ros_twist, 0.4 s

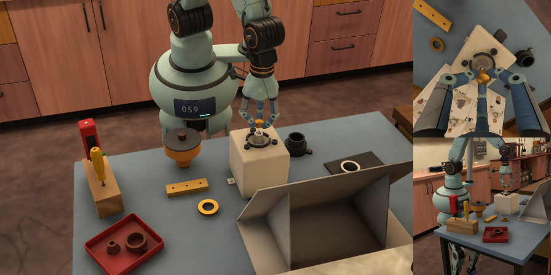R 381 173 206, 0 -1 -100, -31 95 -1, 19, tips 0 -16 146, 16 9 146, -16 9 146. Base. Camera 1325 11 886, -79 2 -61, 4 100 -3

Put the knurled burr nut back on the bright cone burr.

twist: {linear: {x: 0.003, y: 0.004, z: -0.023}, angular: {x: 0.02, y: 0.00, z: 0.09}}
gripper: {position: 0.004}
thumb: {thumb_x: 0.000, thumb_y: 0.000, thumb_z: 0.000}
index: {index_x: 0.000, index_y: 0.000, index_z: 0.000}
middle: {middle_x: 0.000, middle_y: 0.000, middle_z: 0.000}
cmd_vel: {linear: {x: 0.000, y: 0.000}, angular: {z: 0.000}}
